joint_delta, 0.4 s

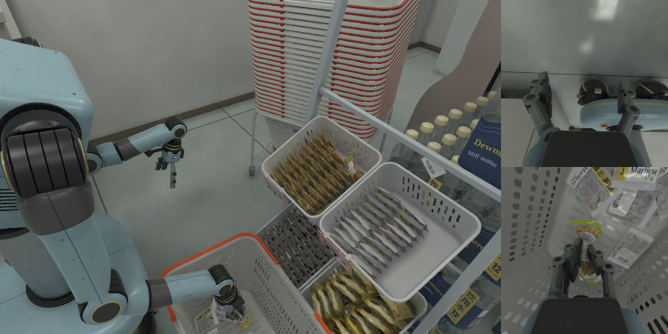R joints 18 6 73 1 -53 64, 424 -307 82, 18 -8 -98, -88 -46 -13, 4. L joints 29 0 95 0 -116 0, 421 241 264, -33 0 -95, 0 -100 0, 104. Torso joints 22. Camera 199 -746 1149, 40 64 -65, 85 -53 0

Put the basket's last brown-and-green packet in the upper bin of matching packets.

R445509662505394509501 L500500500499500500500
